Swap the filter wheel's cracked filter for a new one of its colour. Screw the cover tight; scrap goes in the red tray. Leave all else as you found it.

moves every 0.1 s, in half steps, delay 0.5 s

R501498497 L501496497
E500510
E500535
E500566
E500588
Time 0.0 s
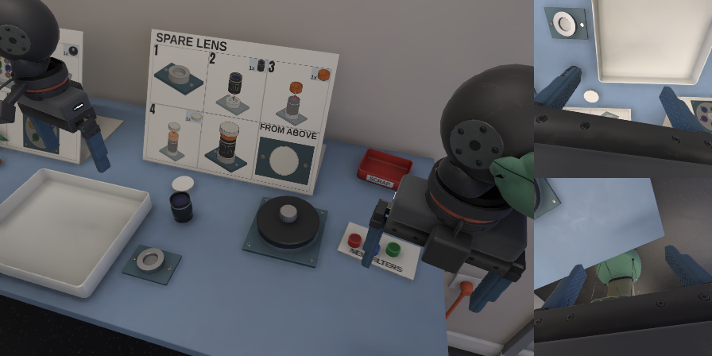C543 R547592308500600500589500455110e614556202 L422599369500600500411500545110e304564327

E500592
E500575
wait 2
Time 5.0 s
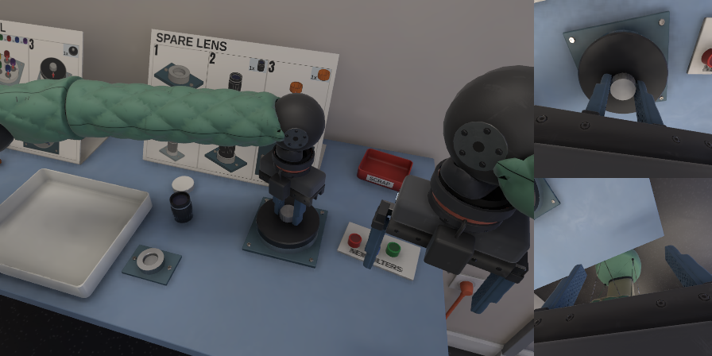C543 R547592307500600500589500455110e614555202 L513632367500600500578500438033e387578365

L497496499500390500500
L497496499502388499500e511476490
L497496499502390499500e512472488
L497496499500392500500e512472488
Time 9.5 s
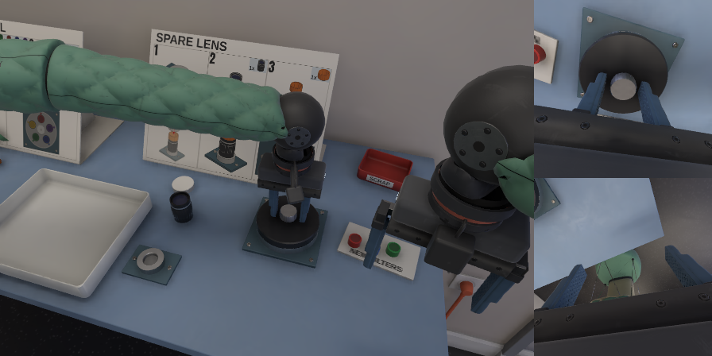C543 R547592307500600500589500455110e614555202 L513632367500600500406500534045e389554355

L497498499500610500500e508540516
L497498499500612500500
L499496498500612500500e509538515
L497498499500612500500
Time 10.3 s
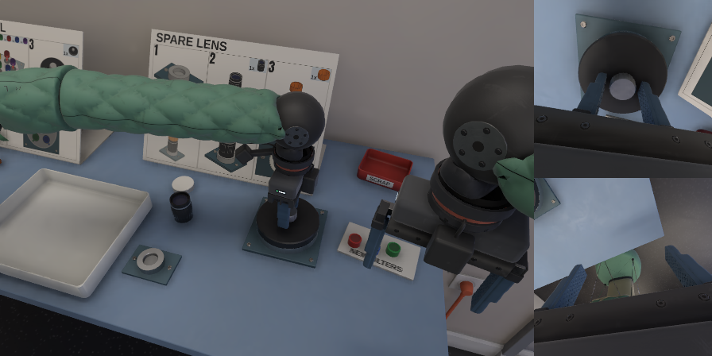C543 R547592307500600500589500455110e614556202 L513632367500600500546500589045e387571362

L497496499502610499500e507532510
L497498499500596500500
L497496499500580500460e510522507
L497498499500550500460
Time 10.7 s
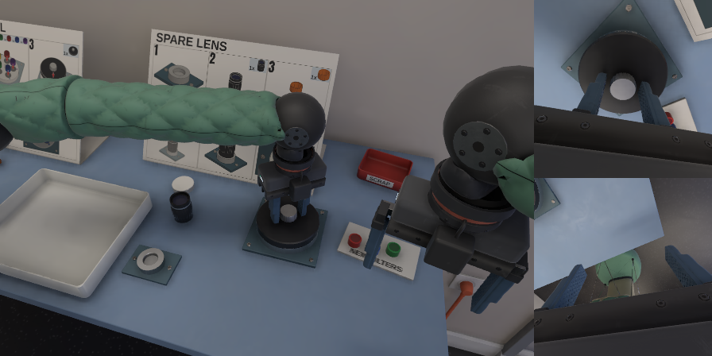C543 R547592307500600500589500455110e614556202 L513632367499600500597501526045e387577365

L497498499500522500460
L497498499500504500461
hold
L497498499500482500500
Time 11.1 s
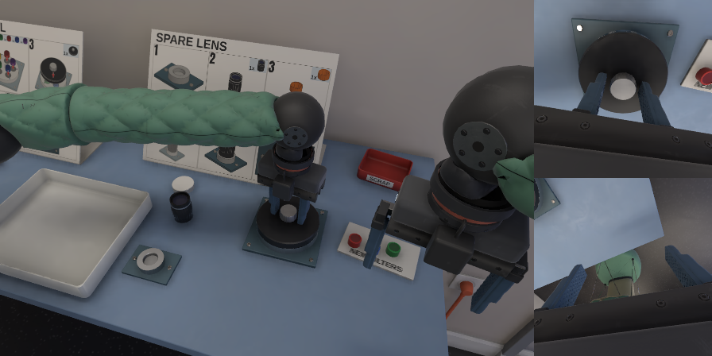C543 R547592307500600500589500455110e614556202 L513632367500600500587500451045e387583366

L497498499500456500500
L497498499500428500500e507488497
L497498499500406500500
L497498499500394500500e508482494
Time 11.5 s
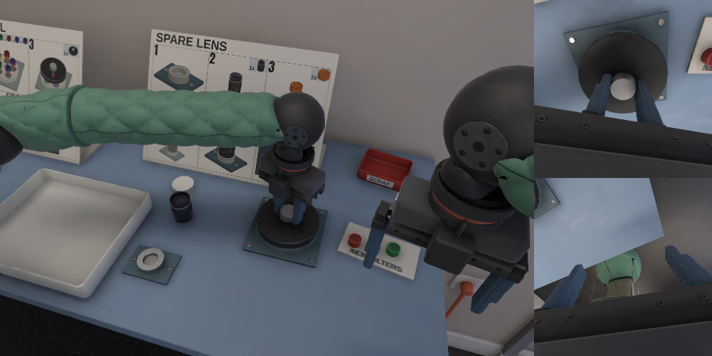C543 R547592307500600500589500455110e614555202 L513632367500600500578500437032e387584367

L497498499500390500500
L497498499500392500500e508480494
L497498499500392500500
L497498499500388500500e509476491
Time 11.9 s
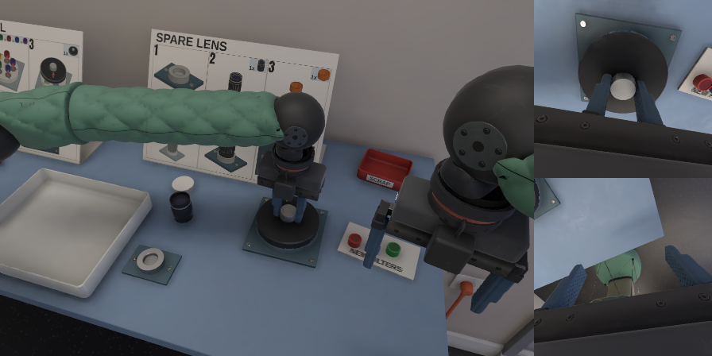C543 R547592307500600500589500455110e614555202 L513632367500600500596500474032e387582366

L497498499500390500500
L497498499500390500500e513474490
L497498499501390502500
L497498499501392502500e515474489
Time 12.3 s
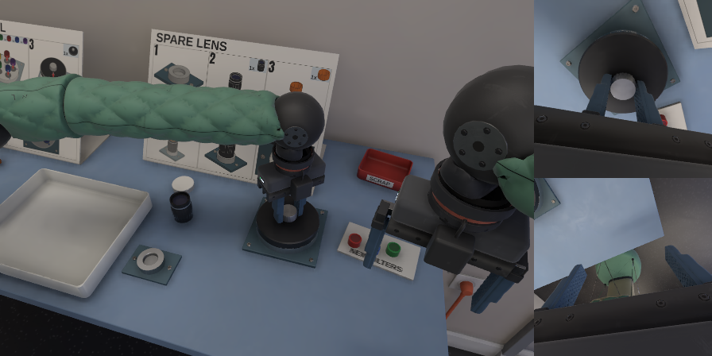C543 R547592307500600500589500455110e614556202 L513632367500600500584500554032e386577364

L497498499500390500500
L497498499500390500500e516472488
L497498499500392500500
L497498499500392500500e517470485
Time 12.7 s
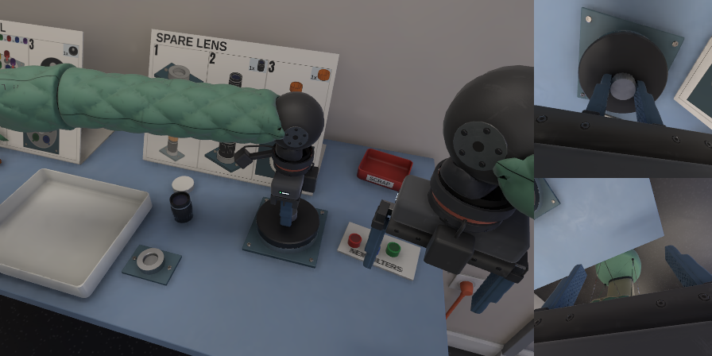C543 R547592307500600500589500455110e614556202 L513632367500600500515500599032e386570362

L497498499500390500500e520464482
L497498499500392500500
L497498499500386500500e521466479
L497498499500386500500
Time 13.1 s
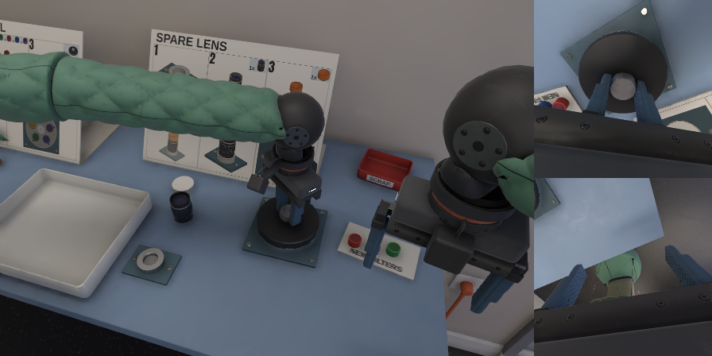C543 R547592307500600500589500455110e614556202 L513632367500600500436500577032e387562358

L497498499500384500500e526462475
L497498499500388500500
L497498499500402500500e528466476
L497498499500424500513
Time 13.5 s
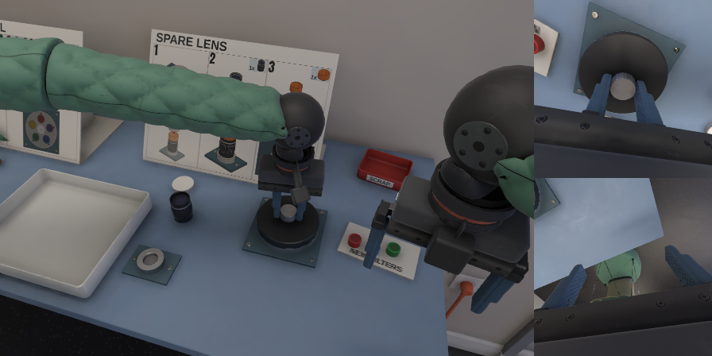C543 R547592307500600500589500455110e614555202 L513632367500600500400500503032e389553354

L497498499500456500500
hold
hold
hold
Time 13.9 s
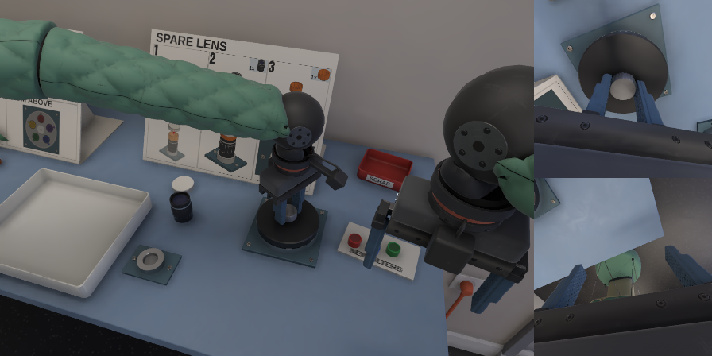C543 R547592307500600500589500455110e614556202 L513632367500600500433500426032e392543348

L497494497500522500500
L497496497500550500500e505528520
L497498499500580500500
L498498501500602500500e497552537
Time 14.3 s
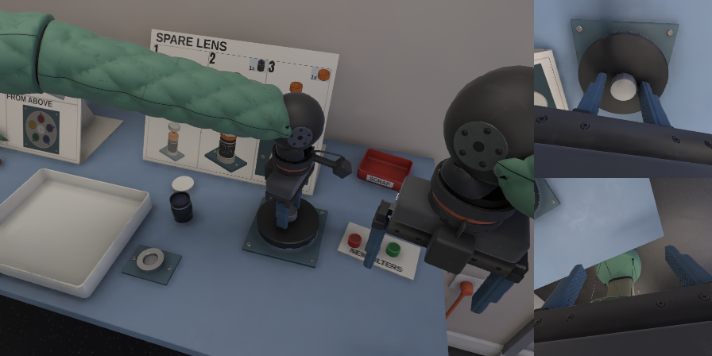C543 R547592307500600500589500455110e614556202 L513632367500600500455500411045e393539344

L496498502500612500500
L497496499500616500500e497558537
L497498499500614500500e501554530
L499498498500610500500
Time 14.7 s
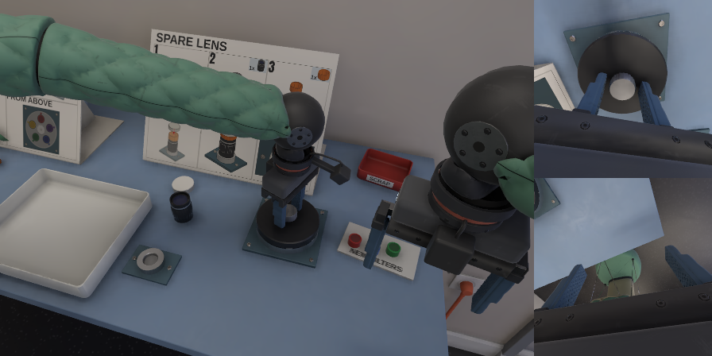C543 R547592307500600500589500455110e614556202 L513632367500600500434500425045e393541346

L497498497500610500500e502550528
L497498499500608500500e504542522
L497498499500610500500
L497498499500612500500e506548522
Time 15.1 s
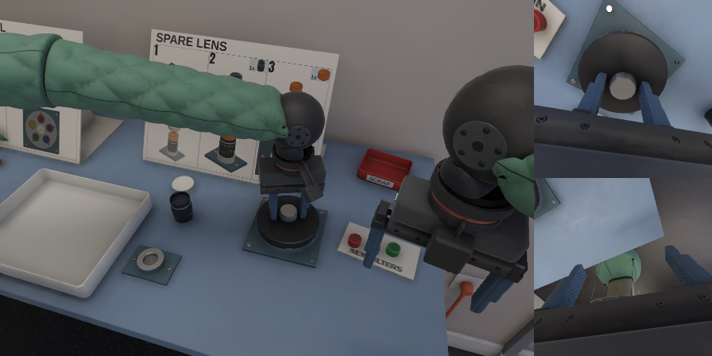C543 R547592307500600500589500455110e614555202 L513632367500600500400500501045e389551353

L497498499500608500500
L497498499500610500500e508540518
L497498499500610500500
L499496498500608500500e509538515
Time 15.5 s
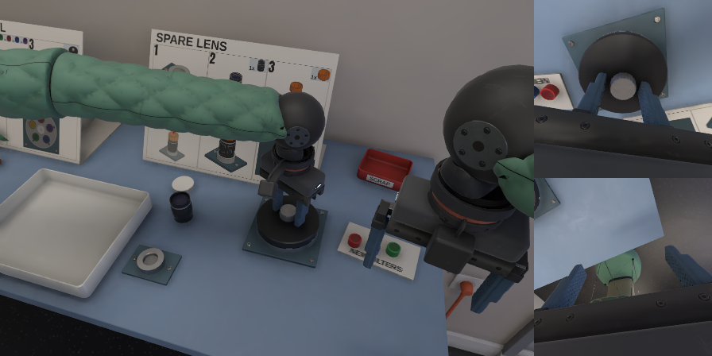C543 R547592307500600500589500455110e614555202 L513632367500600500435500576045e388560357

L497500499500610500500
L497496499500610500500e508534512
L497498499500610500500
L497496499500608500500e510534511
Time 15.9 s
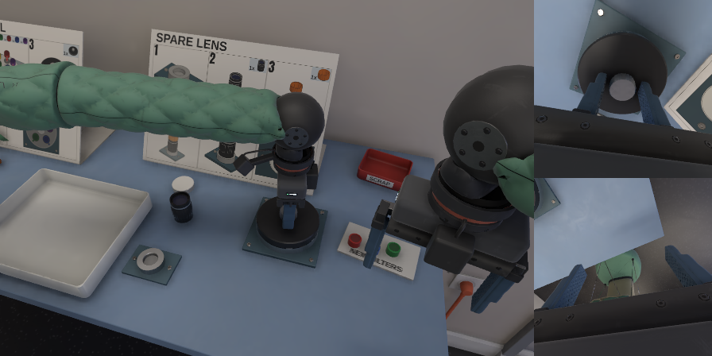C543 R547592307500600500589500455110e614555202 L513632367500600500513500599045e387568361

L496498500500610500500
L497496499500610500500e511532510
L497500499500606500500
L499496498499590498500e508526507
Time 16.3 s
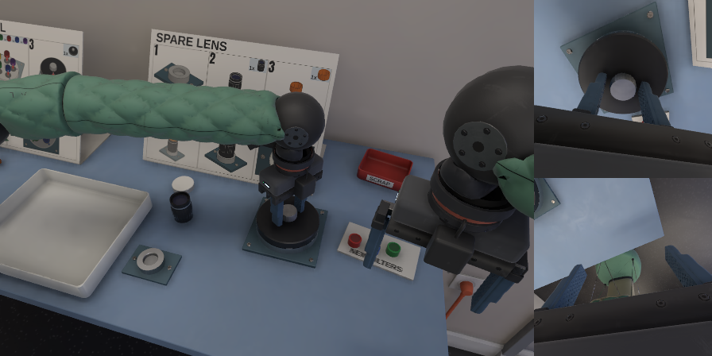C543 R547592307500600500589500455110e614556202 L513632367500600500583500556045e386575364

L497498499499570498500
L497496499502538499500
hold
L497496497500502500500
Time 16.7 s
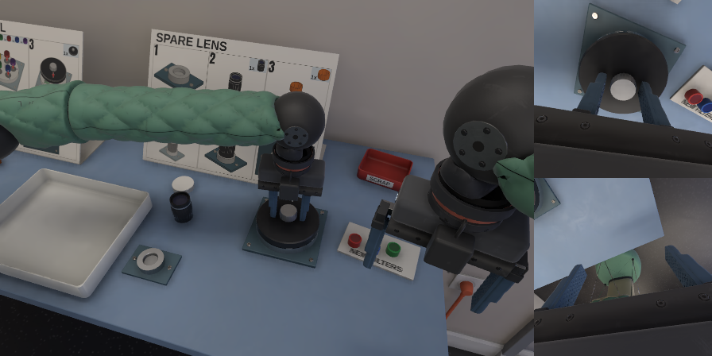C543 R547592307500600500589500455110e614556202 L513632367499600500597501476045e387581366

hold
L497498499
hold
hold
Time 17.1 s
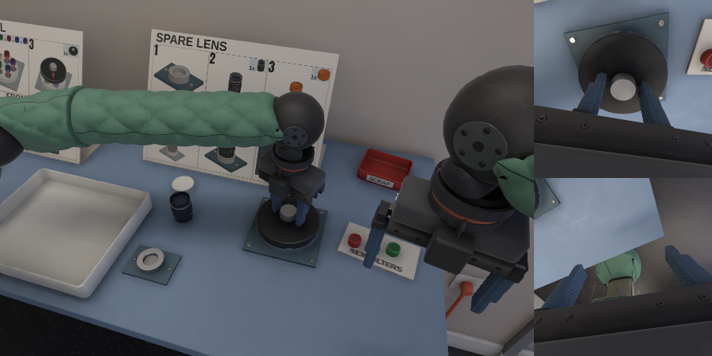C543 R547592307500600500589500455110e614556202 L513632367500600500578500438045e387585367

L497496499
L495494498
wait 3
L497498499500500500460
L497498499500500500460
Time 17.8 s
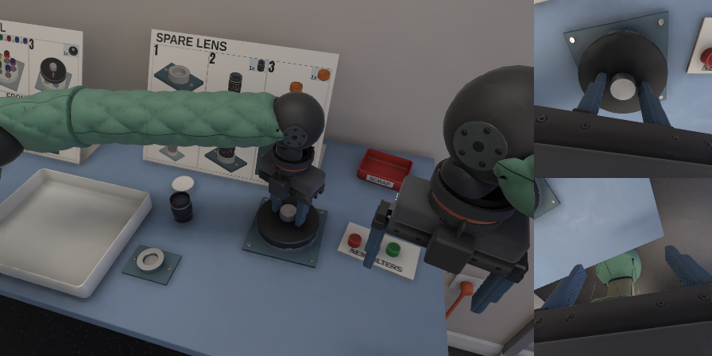C543 R547592307500600500589500455110e614556202 L513632367500600500578500437045e387585367

L497496499500500500460
L497496499500500500467
hold
hold
L497496499500484500500
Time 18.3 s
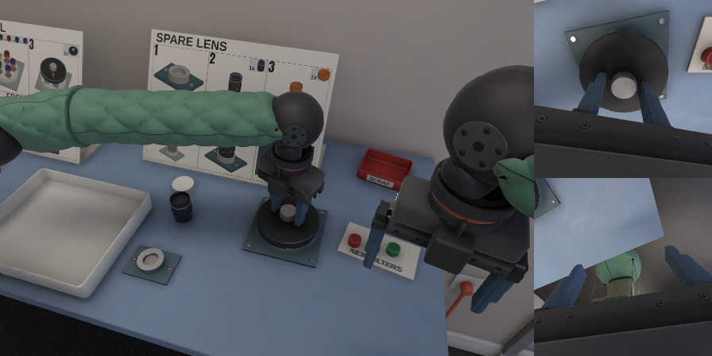C543 R547592307500600500589500455110e614556202 L513632367500600500578500437045e386585367

L497496499500458500500e508494498
L496496500500432500500
L496496500500408500500e509484496
L496496500500392500500
L496496500500392500500e508480494
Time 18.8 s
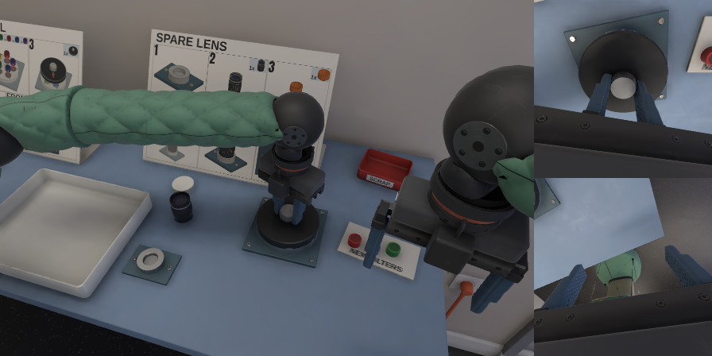C543 R547592307500600500589500455110e614556202 L513632367500600500579500439032e387585367

L496496500500392500500
L496496500500388500500e509476491
L494496501500390500500
L494496501500388500500e509476491
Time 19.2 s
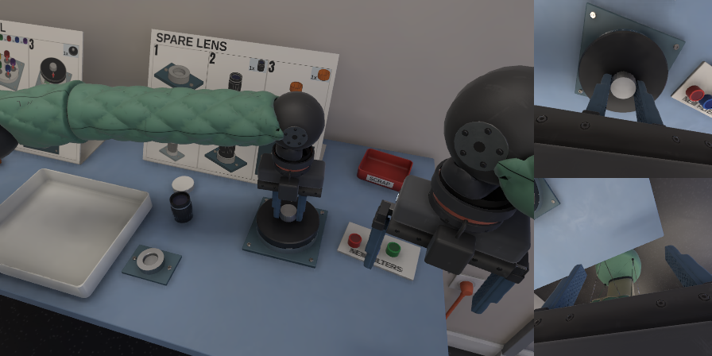C543 R547592307500600500589500455110e614556202 L513632367500600500600500493032e386581366

L493496499500392500500
L493496499500392500500e511474490
L493496499500390500500
L492496497500390500500e514470487
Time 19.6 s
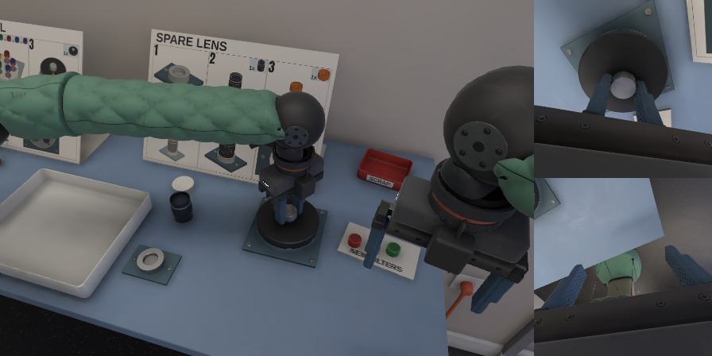C543 R547592307500600500589500455110e614556202 L513632367500600500572500570032e386575364

L492496497500390500500
L492496497498390501500e516472486
L492496497498388501500
L494496496498392501500e519470484
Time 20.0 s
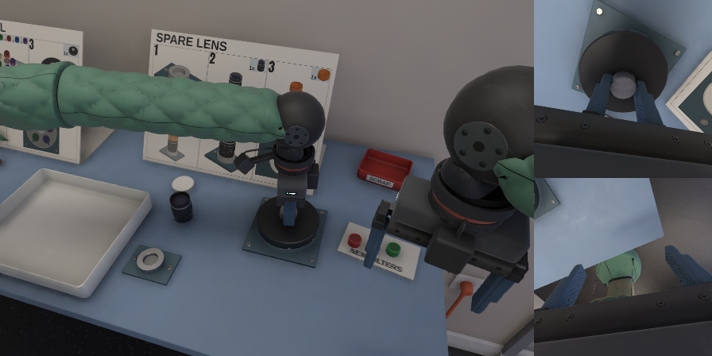C543 R547592307500600500589500455110e614555202 L513632367500600500496500600032e386568361

L494496496498390501500
L493496494498388501500e522466481
L493496494498388501500e523462478
L496496495498386501500e524462476
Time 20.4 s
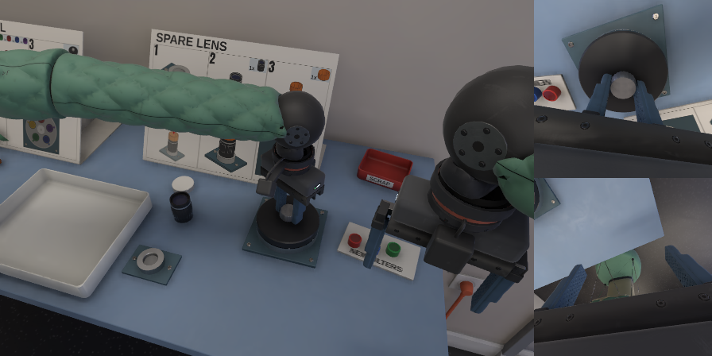C543 R547592307500600500589500455110e614555202 L513632367500600500422500563032e387560358

L496496495500386500500
L496496495500400500500e527468477
L496496495500422500513
L497496497500452500500
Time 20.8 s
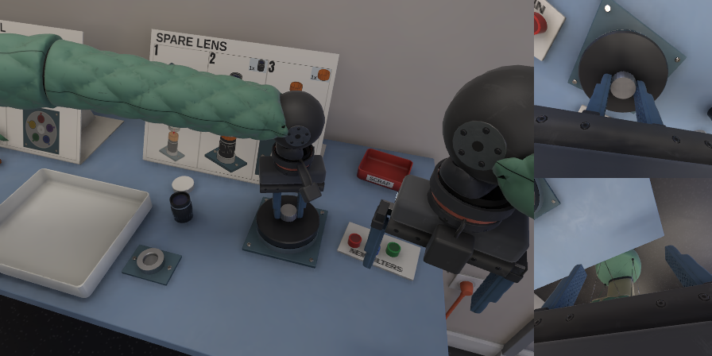C543 R547592307500600500589500455110e614555202 L513632367500600500401500483032e389551353

hold
L497496497
hold
L497498499500520500500e511514510
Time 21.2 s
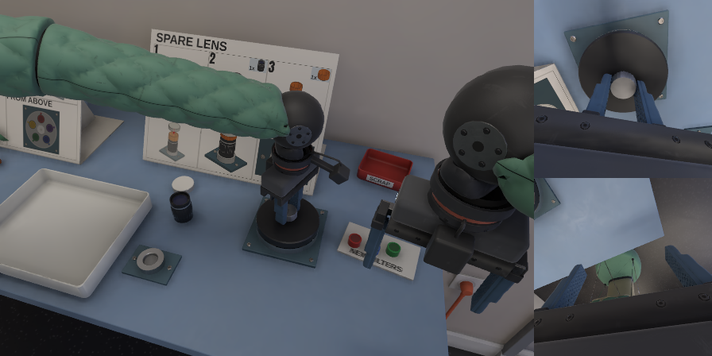C543 R547592307500600500589500455110e614556202 L513632367500600500443500418032e392541346

L497498499500546500500
L497498499500576500500
L497498499500600500500e495554537
L497498499500612500500e499554536
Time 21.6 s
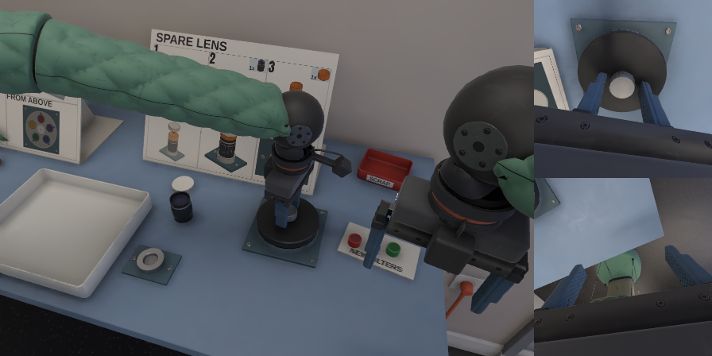C543 R547592307500600500589500455110e614556202 L513631367500600500455500411045e393539344

L497496499500616500500e498556534
L497498499500614500500e502556532
L499498498500612500500e503552530
L497498499500610500500
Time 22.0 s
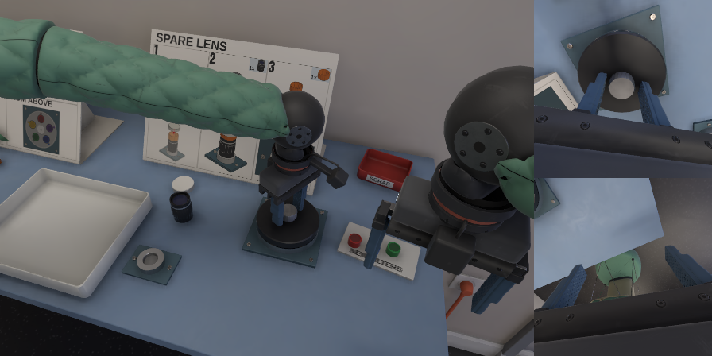C543 R547592307500600500589500455110e614556202 L513631367500600500422500438045e391543348

L497498499500610500500e505548524
L497498499500610500500
L497496499500608500500e507544521
L497498499500610500500
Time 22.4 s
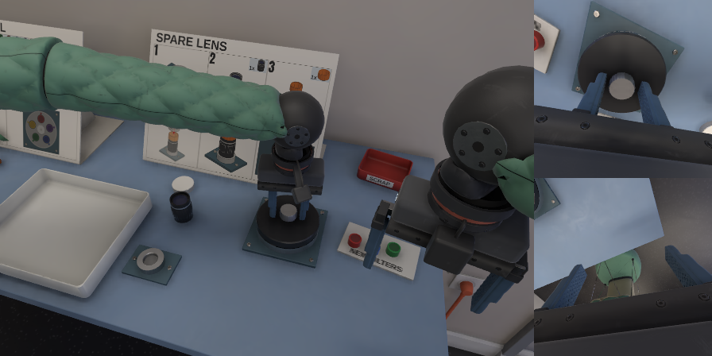C543 R547592307500600500589500455110e614556202 L513631367500600500402500520045e388553354

L497498499500612500500e508540518
L497498499500610500500
L498496496500610500500e511538515
L497500499500610500500
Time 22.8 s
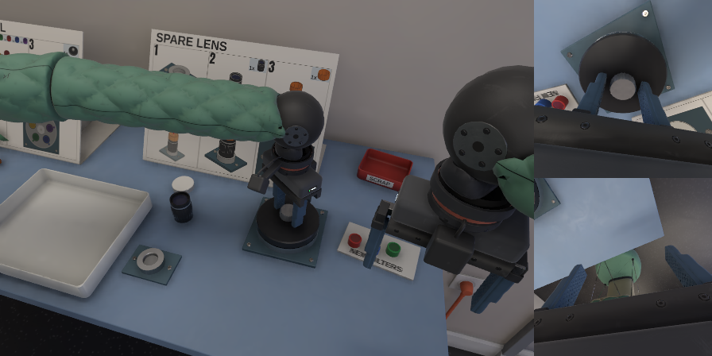C543 R547592307500600500589500455110e614556202 L513631367500600500450500586045e387562359

L497496499500612500500e510536513
L496498500500612500500
L497496499502610499500e510532511
L497500499500610500500
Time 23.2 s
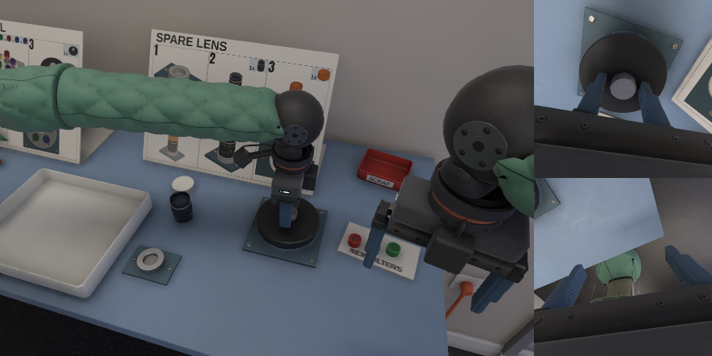C543 R547592307500600500589500455110e614555202 L513631367500600500531500595045e386570362

L499496498500610500500e511532510
L497498499500610500500
L497496499500594500500e508526507
L497498499500570500460
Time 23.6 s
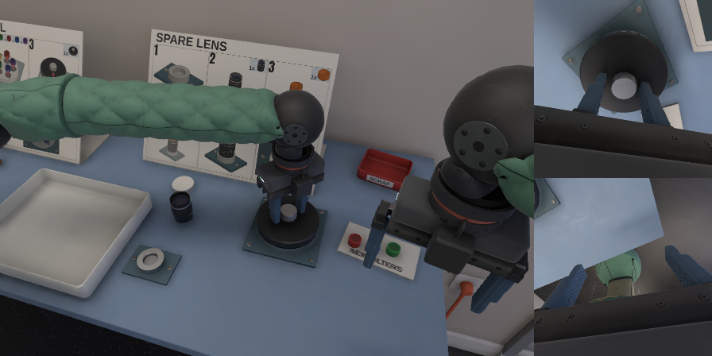C543 R547592307500600500589500455110e614556202 L513631367500600500592500539045e386577365

L497498499500540500460
L497498499500514500460
L496496500499502498490
L497496499499496498490
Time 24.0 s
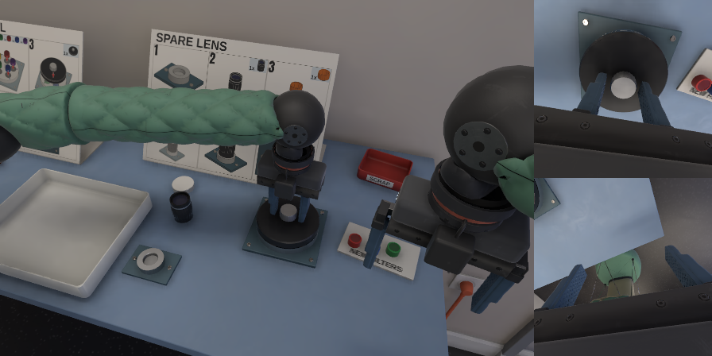C543 R547592307500600500589500455110e614556202 L513631367500600500591500459045e387583366

L497496499500474500490
L497496499500448500500e505490497
L497496499502422499500
L496496500502400499500e506484495
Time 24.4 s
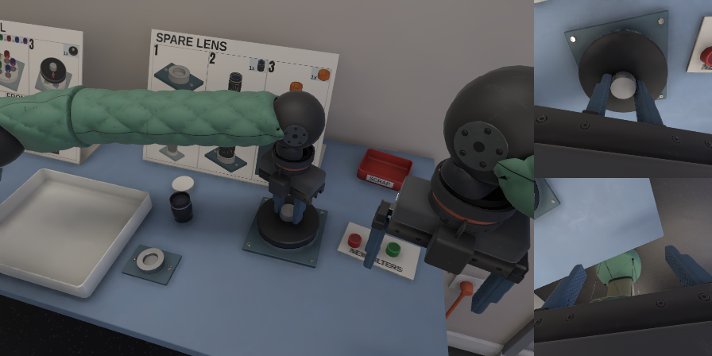C543 R547592307500600500589500455110e614556202 L513631367500600500578500437033e387585367

L496496500500392500500e504480494
L496496500500390500500
L496496500500390500500e510478493
L496496500500388500500
